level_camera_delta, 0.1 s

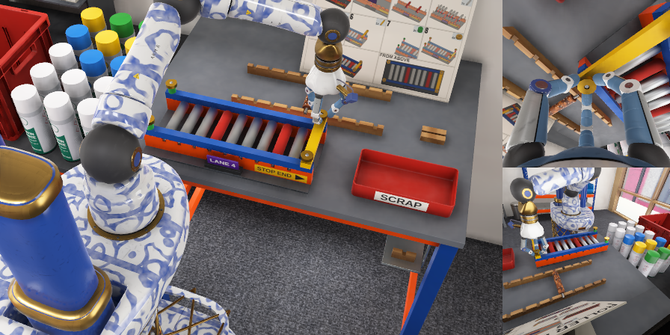R 164 975 1033, 0 100 0, -100 0 -8, 24, tips 0 -20 146, 18 10 146, -17 11 146. Base. Camera 1077, -1 75 66, 100 1 0

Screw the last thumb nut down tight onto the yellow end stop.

R500500500500496500486t500502499i496498499m503498499 B500500500
